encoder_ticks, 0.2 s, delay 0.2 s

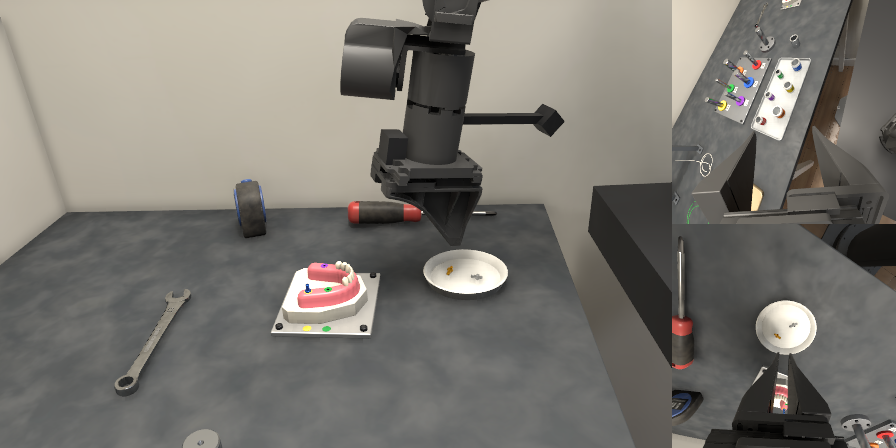R joints -1 8 122 41 88 -19, 343 -313 64, 17 3 -99, -31 95 -2, 13. L joints -69 -9 126 86 49 29, 220 361 206, 50 -51 -70, -86 -38 -34, 75. Camera 389 253 370, 13 -88 -45, -99 -10 -9
2038,2138,3431,2512,3049,1834,13,1263,1941,3479,3030,2610,2377,75

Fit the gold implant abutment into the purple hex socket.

2050,2171,3418,2520,3042,1681,13,1263,1941,3479,3030,2610,2377,75
